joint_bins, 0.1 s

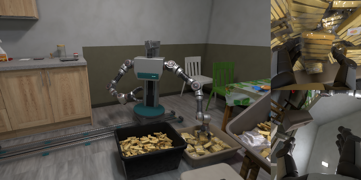R joints 29 34 -63 96 -16 43 15, 481 12 634, 0 97 26, -71 -18 68, 122, tips 0 -71 145, 23 69 147, 0 69 147, -23 69 147. L joints 43 56 -111 52 111 -28 88, 362 677 167, 0 0 -100, 16 -99 0, 83, tips 0 54 144, 23 -46 146, 0 -47 146, -23 -48 146. Torso joints 348. Base. Camera 1946 387 1205, -91 -27 -33, -29 96 0

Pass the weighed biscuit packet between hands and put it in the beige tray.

128 128 128 128 128 128 128 247 128 128 128 128 128 128 128 128 128 128 128 128 126 126 130 125 129 127 126 138 128 128 128 128 128 128 128 128 128 128 128 128 128 128 128 128
